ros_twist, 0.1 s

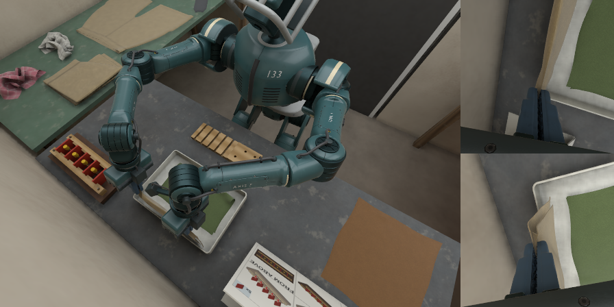R 619 -94 967, 25 1 -97, -97 0 -25, 3. L 622 101 970, 27 -1 -96, -96 1 -27, 2. Base. Camera 642 282 1576, -38 -31 -87, -57 82 -4

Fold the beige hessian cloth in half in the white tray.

right_twist: {linear: {x: -0.008, y: 0.001, z: -0.033}, angular: {x: 0.00, y: -0.06, z: 0.00}}
right_gripper: {position: 0.000}
left_twist: {linear: {x: -0.009, y: 0.005, z: -0.034}, angular: {x: 0.00, y: 0.00, z: 0.00}}
left_gripper: {position: 0.005}
cmd_vel: {linear: {x: 0.000, y: 0.000}, angular: {z: 0.00}}
